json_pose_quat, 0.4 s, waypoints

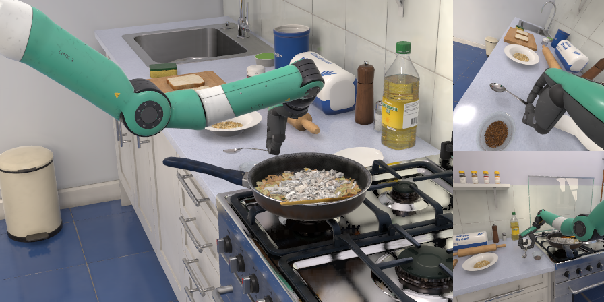R 664 -334 42, -9 19 -98, 89 45 0, 0, tips 24 45 133, 27 68 136, 9 55 82. Camera -909 -1034 769, 82 43 -39, 45 -89 -4
{"arm": {"position": [0.664, -0.334, 0.042], "rotation": [0.088, -0.522, -0.846, -0.055], "gripper": 0.000, "thumb": [0.024, 0.045, 0.133], "index": [0.027, 0.068, 0.136], "middle": [0.009, 0.055, 0.082]}}

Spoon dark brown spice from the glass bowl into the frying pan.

{"arm": {"position": [0.665, -0.333, 0.044], "rotation": [0.090, -0.523, -0.846, -0.056], "thumb": [0.025, 0.052, 0.130], "index": [0.028, 0.061, 0.132], "middle": [0.009, 0.056, 0.080]}}
